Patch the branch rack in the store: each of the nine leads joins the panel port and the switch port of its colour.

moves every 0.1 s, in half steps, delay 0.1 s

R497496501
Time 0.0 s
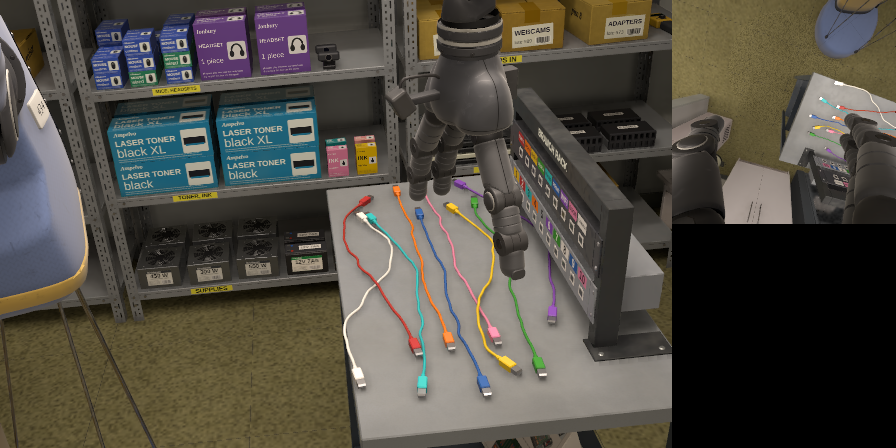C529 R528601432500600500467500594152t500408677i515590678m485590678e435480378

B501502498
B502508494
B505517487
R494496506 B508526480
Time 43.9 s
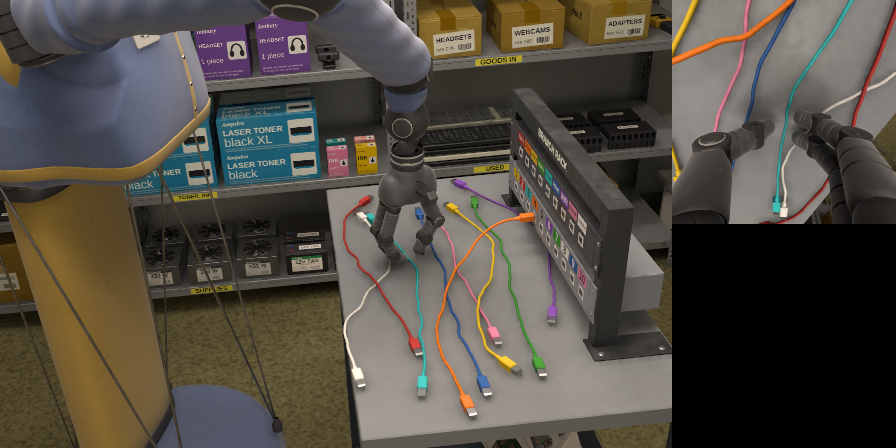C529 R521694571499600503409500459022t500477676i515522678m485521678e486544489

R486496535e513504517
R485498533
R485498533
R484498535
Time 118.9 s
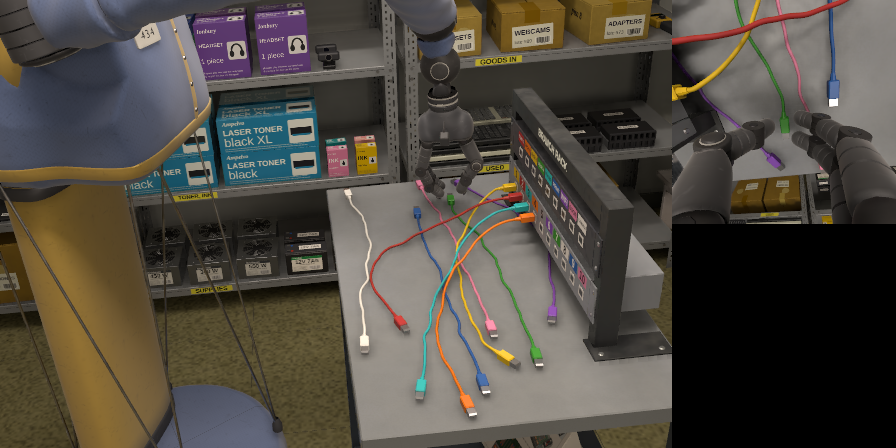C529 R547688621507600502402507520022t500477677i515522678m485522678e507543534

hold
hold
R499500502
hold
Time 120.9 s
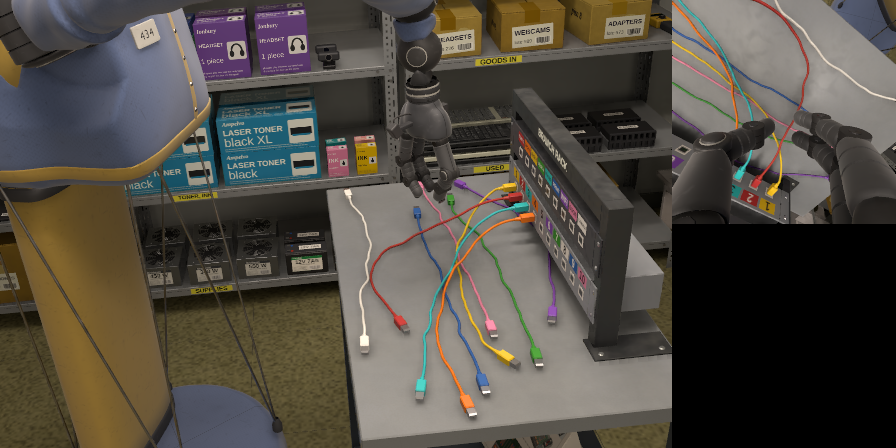C529 R533669580506600499449504586022t500477677i515522678m485522678e486533495

R468498413499564502500
R470500414499564502500e445514426
R468502413501562503500e441514430
R468504413502562501500e439520431
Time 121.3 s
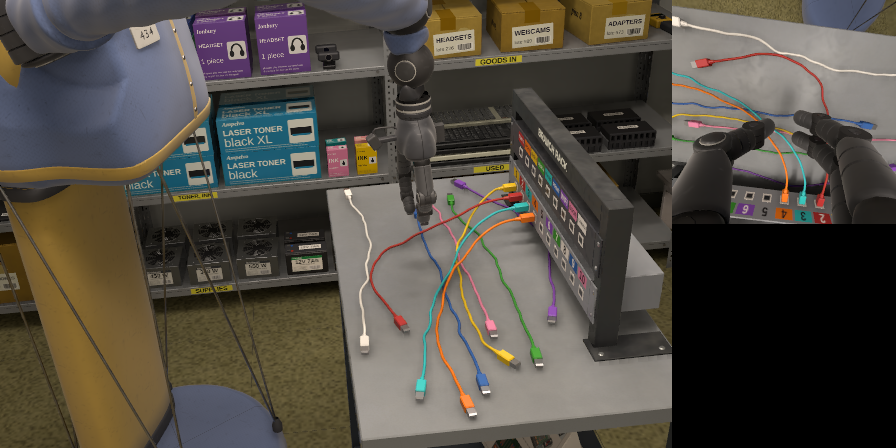C529 R527669564504600497487503599022t500477677i515522678m485522678e475536479

R468508413500562500500e437524430
R468514413500562500500e436526434
R470516414500562500500e436528438
R469522416500562500500e436532440
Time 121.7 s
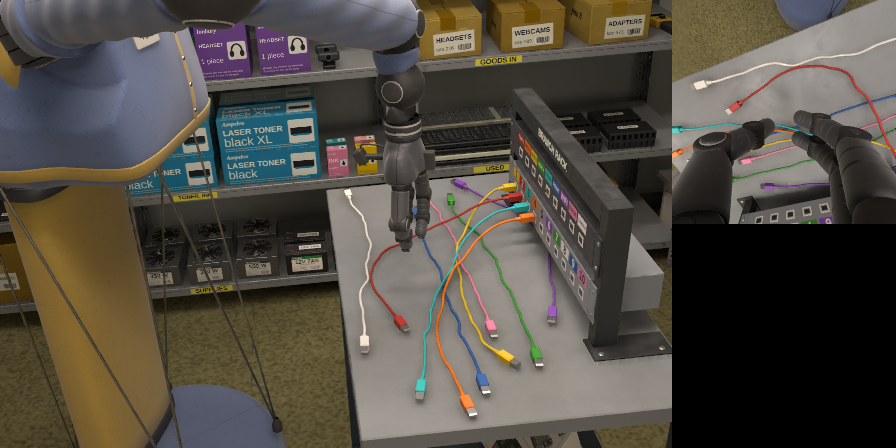C529 R519671543502600497537502593022t500477677i515522678m485522678e461540465

R471532423500562500500e439536444
R476540435501562498500e450540456
R481544449501560498500e463540466
R487542468500554500500
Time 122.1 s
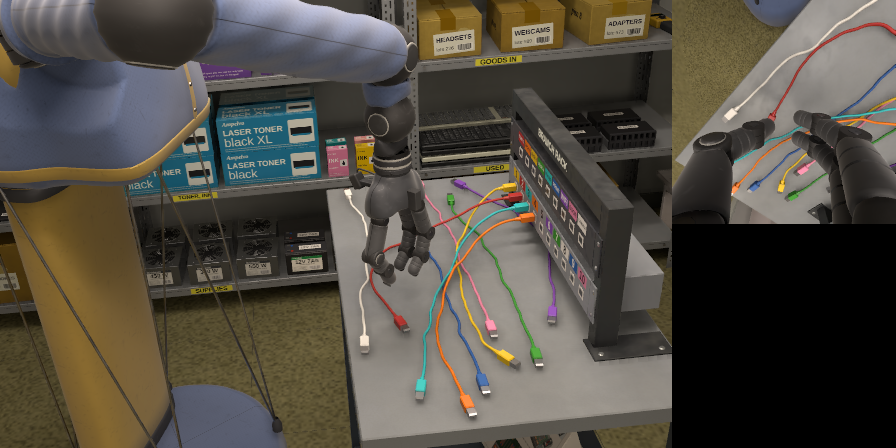C529 R513678526501600498574501567022t500477677i515522678m485522678e449546454

R493536483500544500500
R496528494499530497500
R496516499499518497500
R497506501
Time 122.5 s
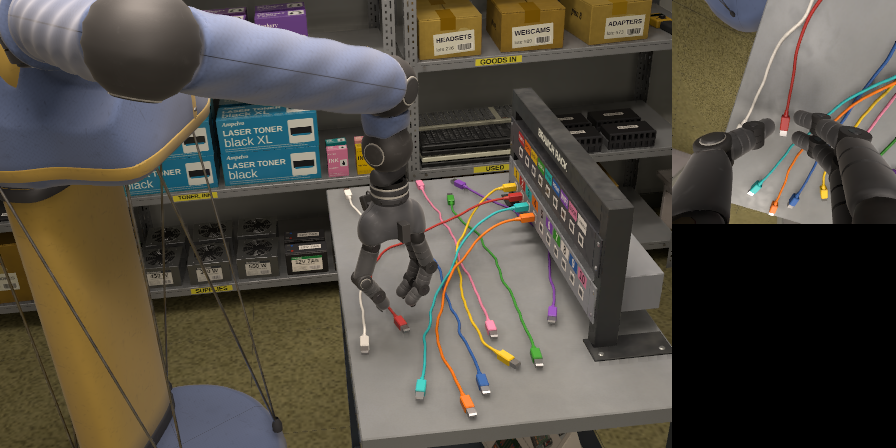C529 R512686521501600497592500540022t500477677i515522678m485522678e446553451

R499502502500502500500
hold
hold
hold
